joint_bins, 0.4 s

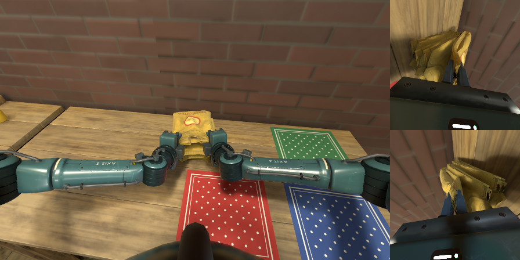R joints 61 30 -95 100 -12 -60 4, 577 -53 912, 91 20 -35, -35 -8 -93, 7. L joints 63 32 -98 104 -13 -61 7, 563 61 915, 91 -20 -35, 35 -6 94, 9. Torso joints 426. Base. Head 0 42. Camera 113 0 1361, 74 0 -67, 0 -100 0

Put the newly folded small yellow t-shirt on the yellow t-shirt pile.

122 128 127 126 114 129 134 10 122 127 127 125 116 127 133 19 128 128 128 128 128 128
